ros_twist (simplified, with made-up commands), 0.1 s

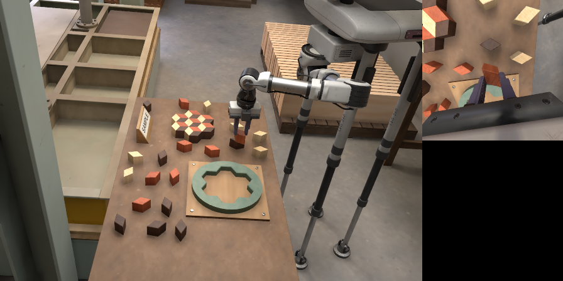R 613 189 125, 0 -1 -100, -98 20 0, 30. Base. Camera 1164 1357 1020, -28 -75 -59, -95 29 9

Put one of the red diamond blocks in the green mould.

twist: {linear: {x: 0.049, y: 0.231, z: 0.001}, angular: {x: -0.04, y: 0.01, z: 0.73}}
gripper: {position: 0.000}
cmd_vel: {linear: {x: 0.000, y: 0.000}, angular: {z: 0.00}}
